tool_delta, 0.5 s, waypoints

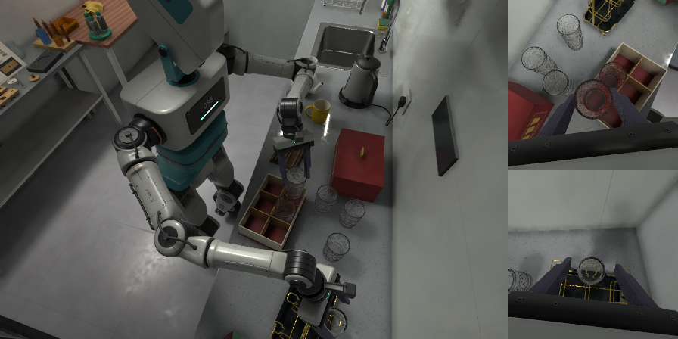R 209 809 99, 46 85 -25, -48 0 -88, 93. L 141 819 549, 13 90 -40, -95 0 -32, 76. Base. Camera 1000, -1 81 58, 100 1 0

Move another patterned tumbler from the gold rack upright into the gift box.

R484500525501500501500 L476499554500500500492 B501500500
